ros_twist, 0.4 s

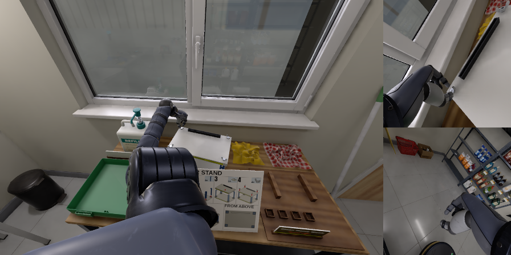R 587 -105 308, 0 -1 -100, 13 -99 1, 7, tips 15 31 125, 16 62 125, 6 44 75, -9 41 66, -21 39 59. L 239 792 223, -4 8 -100, -87 -49 0, 4, tips 14 -33 124, 15 -62 125, 6 -43 74, -10 -40 66, -22 -39 59. Base. Head 72 39. Camera 76 81 796, 24 74 -63, 95 -31 0

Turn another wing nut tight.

right_twist: {linear: {x: 0.000, y: 0.000, z: 0.000}, angular: {x: 0.00, y: 0.00, z: 0.00}}
right_gripper: {position: 0.007}
right_thumb: {thumb_x: 0.000, thumb_y: 0.000, thumb_z: 0.000}
right_index: {index_x: 0.000, index_y: 0.000, index_z: 0.000}
right_middle: {middle_x: 0.000, middle_y: 0.000, middle_z: 0.000}
right_ring: {ring_x: 0.000, ring_y: 0.000, ring_z: 0.000}
right_little: {little_x: 0.000, little_y: 0.000, little_z: 0.000}
left_twist: {linear: {x: -0.003, y: 0.002, z: 0.018}, angular: {x: -0.15, y: -0.23, z: 2.11}}
left_gripper: {position: 0.006}
left_thumb: {thumb_x: 0.001, thumb_y: 0.003, thumb_z: 0.002}
left_index: {index_x: 0.000, index_y: 0.000, index_z: 0.000}
left_middle: {middle_x: 0.000, middle_y: 0.000, middle_z: 0.000}
left_ring: {ring_x: 0.000, ring_y: 0.000, ring_z: 0.000}
left_little: {little_x: 0.000, little_y: 0.000, little_z: 0.000}
cmd_vel: {linear: {x: 0.000, y: 0.000}, angular: {z: 0.000}}
head: {pan: 0.00, tilt: 0.00}
